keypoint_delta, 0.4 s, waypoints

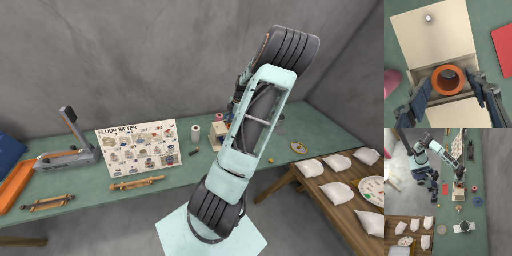R 249 575 571, 1 100 0, 21 0 -98, 62. Base. Camera 728, 0 73 69, 100 0 0

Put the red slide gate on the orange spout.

R498477490498499499500499500 B500500500
